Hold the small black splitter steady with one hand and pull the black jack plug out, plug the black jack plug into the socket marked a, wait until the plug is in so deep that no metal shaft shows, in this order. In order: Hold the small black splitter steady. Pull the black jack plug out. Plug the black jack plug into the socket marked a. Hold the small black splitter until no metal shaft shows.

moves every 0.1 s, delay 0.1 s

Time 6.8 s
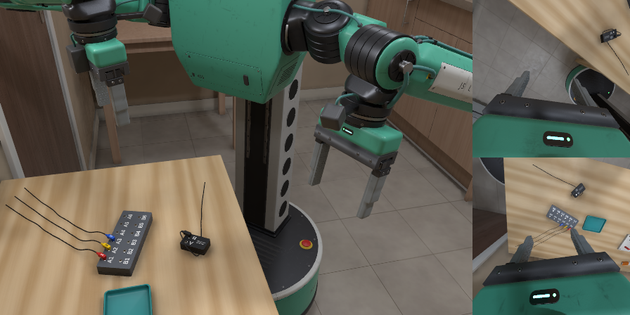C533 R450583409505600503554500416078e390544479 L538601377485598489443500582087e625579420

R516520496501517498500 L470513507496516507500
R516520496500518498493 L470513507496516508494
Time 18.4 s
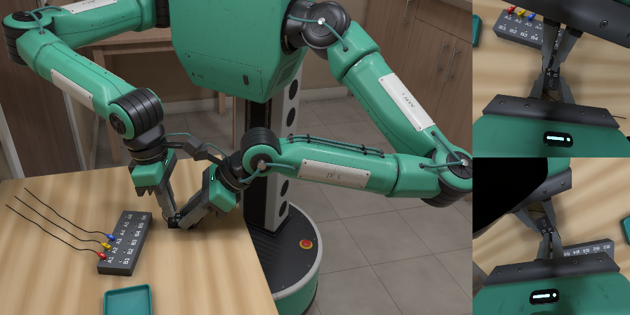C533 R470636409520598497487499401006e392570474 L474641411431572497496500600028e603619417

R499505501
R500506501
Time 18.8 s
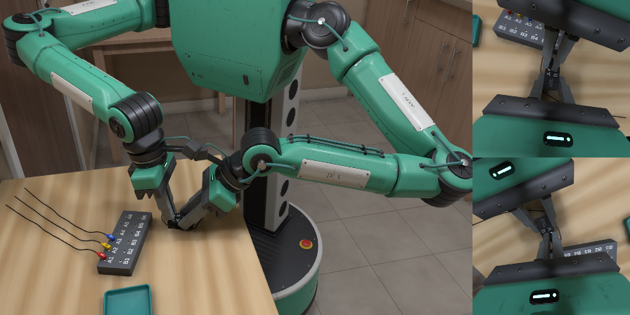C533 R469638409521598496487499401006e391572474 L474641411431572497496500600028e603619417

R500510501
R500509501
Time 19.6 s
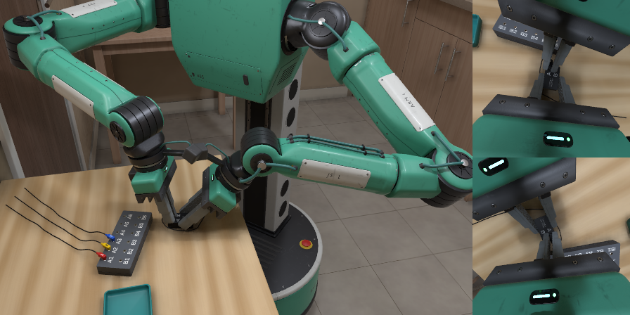C533 R469640409520598497487499401006e391573474 L474641411431572497496500600028e603619417

L501504501500500498500
R500498501500500500514 L500500501500500499500
L500499501500500500500
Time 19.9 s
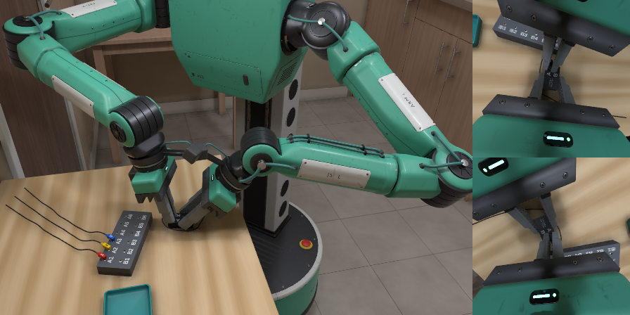C533 R469640409520598497487499401006e391572474 L474641411431573497496500600028e603619417

hold
hold
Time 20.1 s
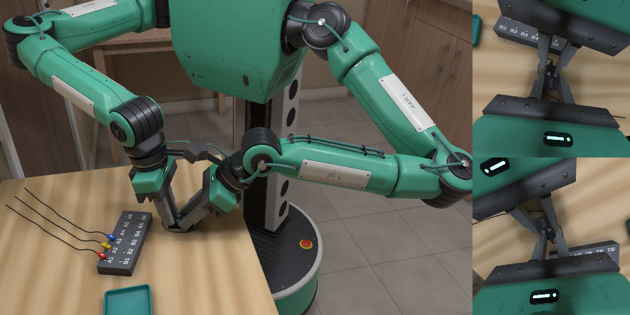C533 R469639409520598497487499401020e391572474 L475641410431572497496500600028e603619417

R499499502
R499494502
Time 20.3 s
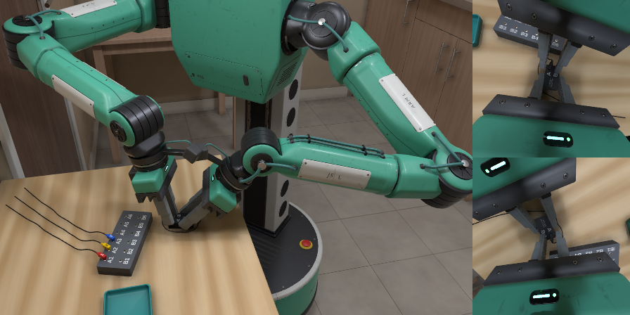C533 R469639409520598497487499401020e391572474 L474641410431573497496500600028e603619417

R500487502500500500540
R499476504500500500540
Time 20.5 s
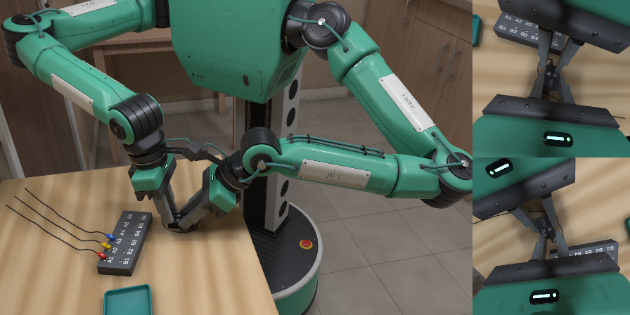C533 R469638409520598497487499401020e391572474 L474641410431573497496500600028e603619417

R498467506500500500540 L500499501
R498462510500500500527 L501497498500503500500
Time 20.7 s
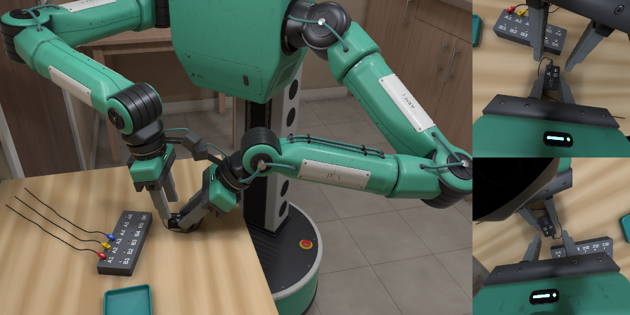C533 R469632410520598497487499401054e391569475 L474641410431572497496500600028e603619417

R497463512 L504496493500506500500
R497467513 L507496486500510500500
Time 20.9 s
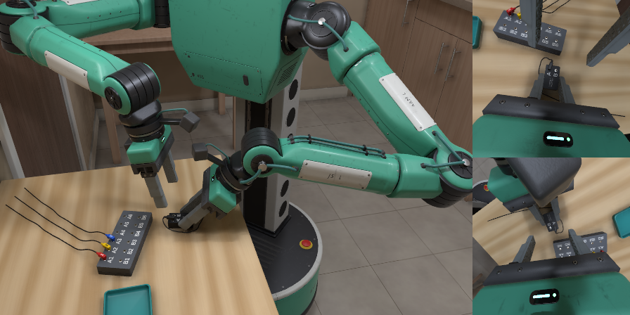C533 R469623412520598497487499401070e389565476 L475640410431572499499500600028e603618417

R497473513 L509496481500514500500
R497480510 L510498479500516500500
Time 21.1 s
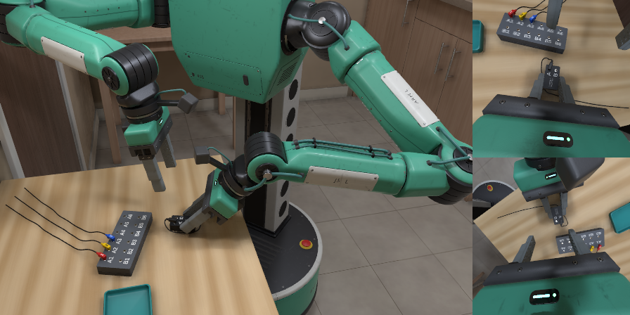C533 R468617415520598497487499401070e387561477 L477640406431573505508500600028e604616416

R498488506 L510499480500516500500
R499495504 L509501481500514500500
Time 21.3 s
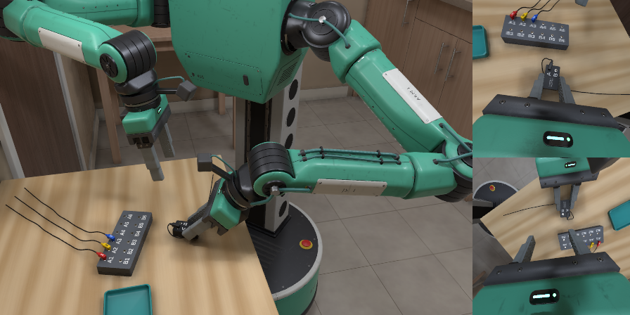C533 R467613416520598497487499401070e386558479 L479640401433573514521500598028e605613415

L508501483500513500500
L506501489499510500500
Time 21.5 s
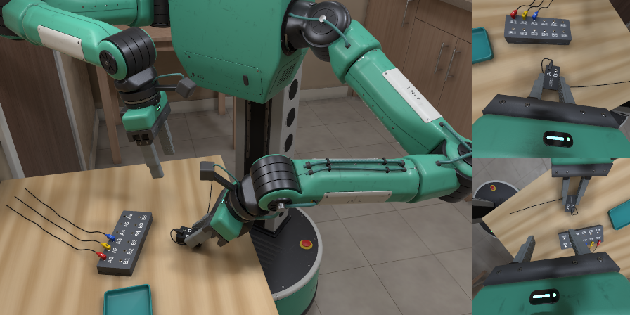C533 R467612417520598497487499401070e386558479 L481640397434572521531500595028e605612414

L504501494499506500500
L501501498
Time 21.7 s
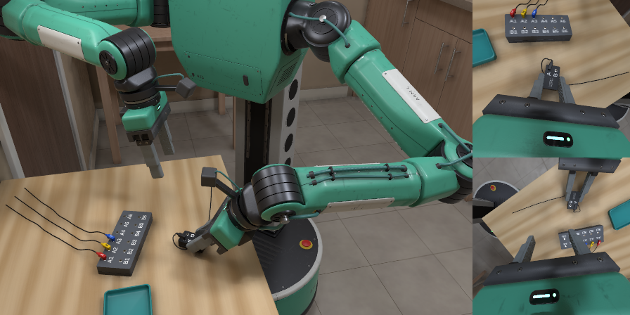C533 R467612417520598497487500401070e386558479 L482640394436573525537500593028e603612413

L500500500
L500500501500500500500
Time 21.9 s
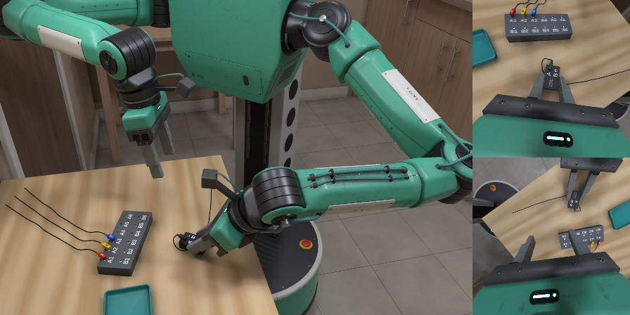C533 R467612417520598497487500401070e386558479 L482641394436573526538500592028e603612413

hold
R500499501 L500500501500500500515
hold
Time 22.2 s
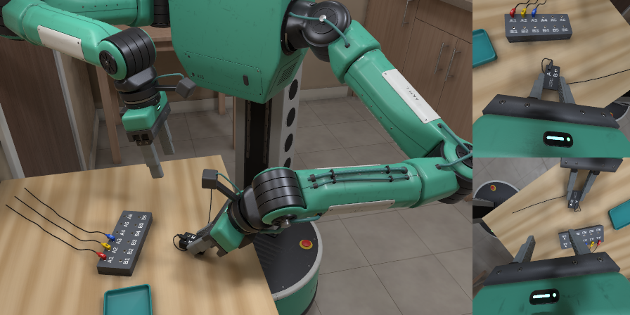C533 R467612417520598497487500401070e386558479 L482641394436572526538500592028e603612413

hold
hold
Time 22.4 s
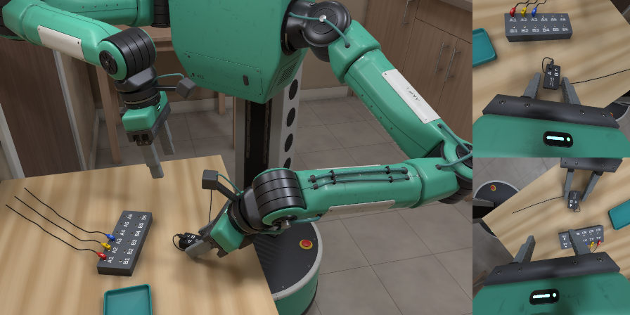C533 R467612417520598497487500401070e386558479 L482641394436572526538500592043e603613413

L500498501
L502494500
L506489499500500500526
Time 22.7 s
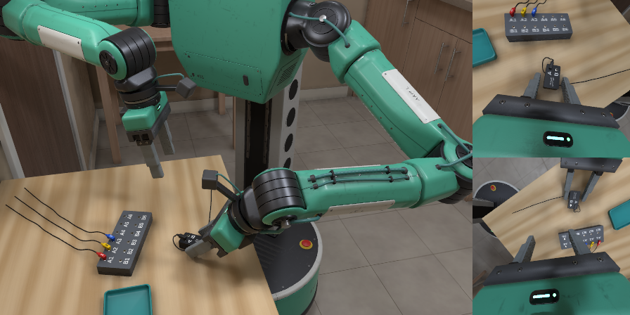C533 R467612417520598497487500401070e386558479 L482641394436572526538500592043e603612413

L512481499
L517473500
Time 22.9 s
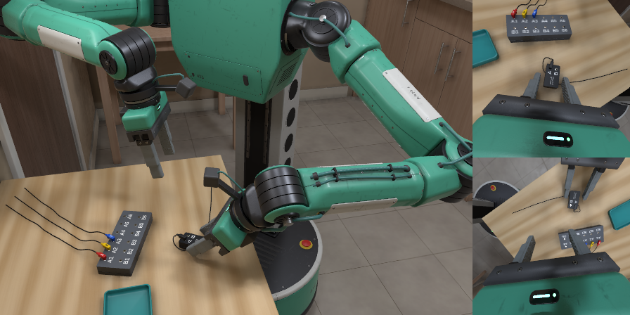C533 R467612417520598497487500401070e386558479 L484639393436572526538500592053e604611413

L519468502
L519469505e516480502
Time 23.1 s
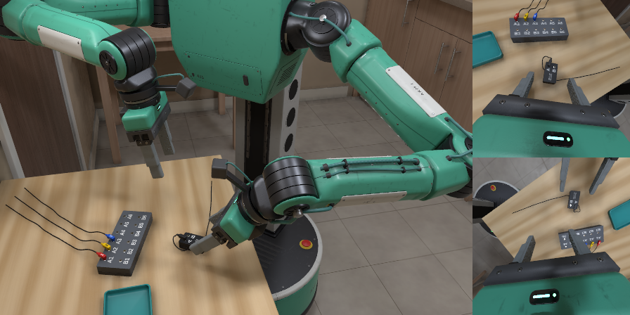C533 R467612417520598497487500401070e386558479 L487633393436572526538500592069e607608414

L517472506
L514476507
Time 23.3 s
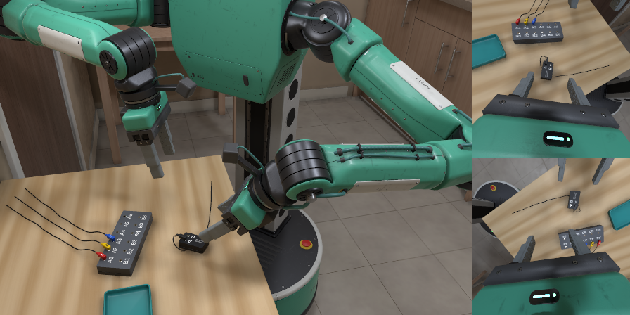C533 R467612417520598497487500401070e386558479 L492627394436572526538500592069e611603414

L509483506
L506490504
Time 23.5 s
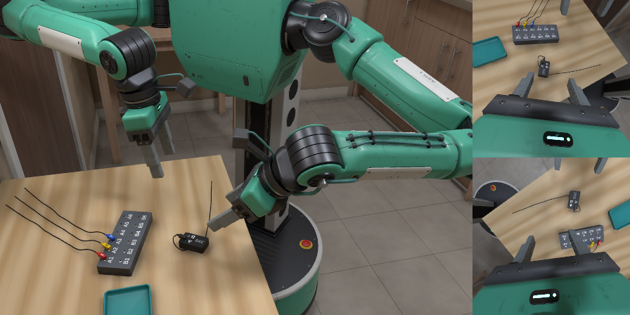C533 R467612417520598497487500401070e386558479 L495621395436572526538500592069e614600415

L503495503
hold
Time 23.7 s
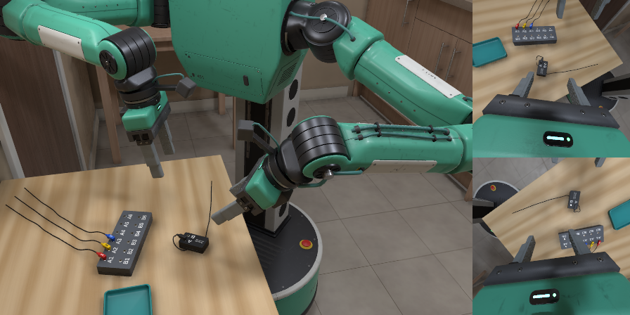C533 R467612417520598497487500401070e386558479 L496619396436572526538500592069e615598416

hold
hold
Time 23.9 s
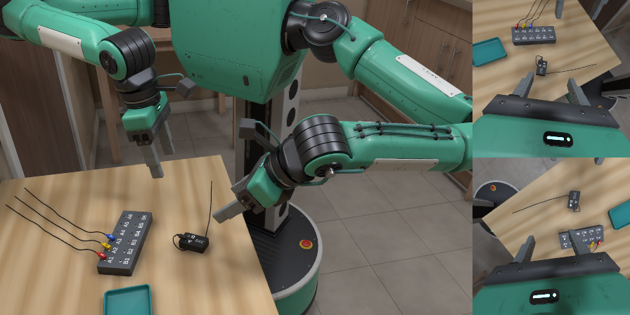C533 R467612417520598497487500401070e386558479 L497619396436572526538500592069e616598416

hold
hold
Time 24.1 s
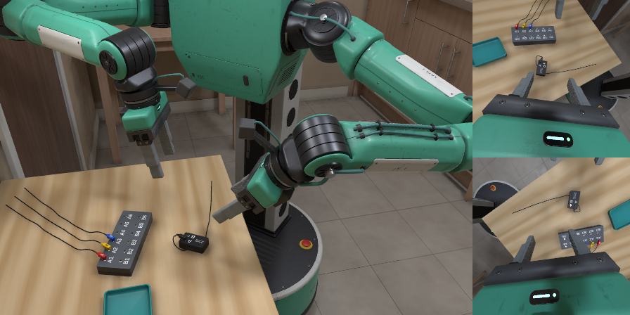C533 R467612417520598497487500401070e386558479 L497619396436572526538500592069e616598416

hold
hold
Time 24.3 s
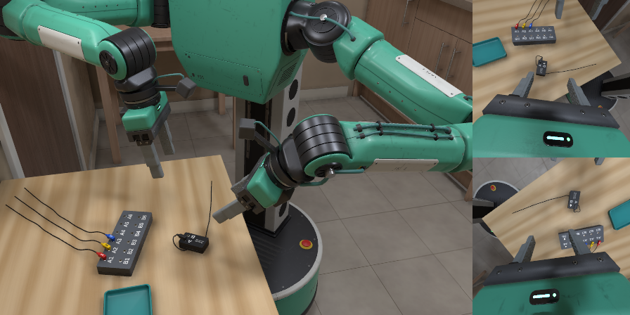C533 R467612417520598497487500401070e386558479 L497619396436572526538500592069e616598416

hold
hold
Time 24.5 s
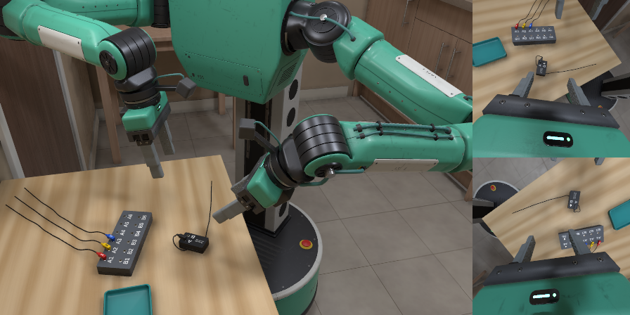C533 R467612417520598497487500401070e386558479 L497619396436572526538500592069e616598416

hold
hold
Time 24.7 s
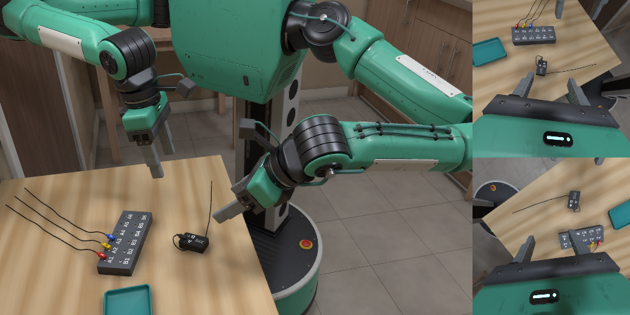C533 R467612417520598497487500401070e386558479 L497619396436572526538500592069e616598416

hold
hold
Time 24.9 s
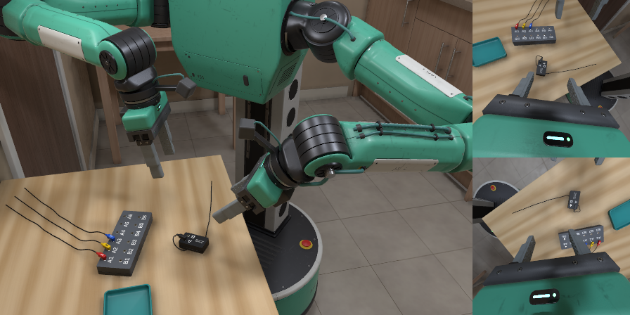C533 R467612417520598497487500401070e386558479 L497619396436572526538500592069e616598416

hold
hold
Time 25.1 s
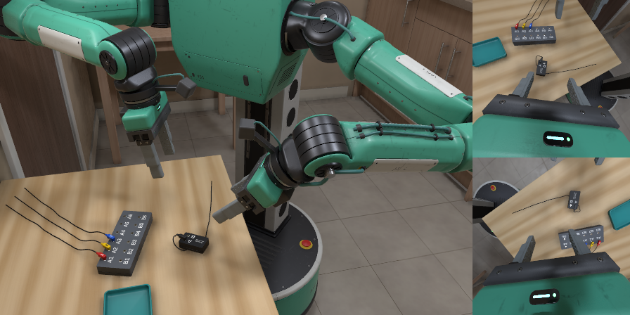C533 R467612417520598497487500401070e386558479 L497619396436572526538500592069e616598416

done
